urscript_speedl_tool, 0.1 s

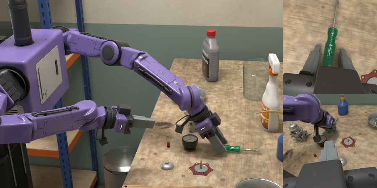R -4 719 1293, 91 31 26, 28 0 -96, 0. L 237 856 1366, 54 83 -12, -22 0 -98, 42. Camera 878, -2 43 90, 100 4 0

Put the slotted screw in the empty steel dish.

speedl(in_tool([0.000, 0.000, 0.000, 0.00, 0.00, 0.00]), a=5) # right
rq_move(255) # right
speedl(in_tool([0.067, -0.007, -0.146, 0.00, 0.00, 0.00]), a=5) # left
rq_move(208) # left
